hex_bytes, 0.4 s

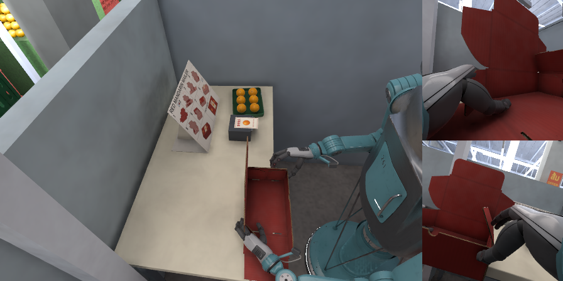R 202 860 592, -63 70 -34, -78 -57 27, 71, tips 15 3 124, 21 89 125, 4 88 125. L 55 935 397, -10 45 89, 82 54 -18, 49, tips 31 -18 123, 21 -84 126, 4 -82 125. Base. Camera 952, -7 74 67, 100 10 0

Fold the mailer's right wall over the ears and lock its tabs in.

8847EB89FB8A76C4F46B080B8108098008008008008008008008008008008008006AE800800800800800800800800800800800800
